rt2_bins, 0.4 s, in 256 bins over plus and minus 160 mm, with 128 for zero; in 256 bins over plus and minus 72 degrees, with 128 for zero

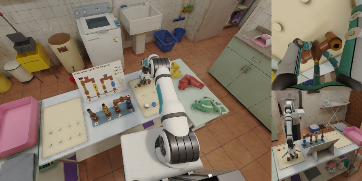R 730 -67 47, 0 0 -100, 98 18 0, 35, tips 0 -26 146, 111 -36 131, 15 20 146, -15 20 147, -111 -36 131. Base. Camera 15 172 978, 56 -12 -82, -20 -98 0

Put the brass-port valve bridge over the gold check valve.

0 117 145 171 128 128 128 224 128 133 125 122 130 133 126 124 125 131 124 125 134 130 133 128 128 128
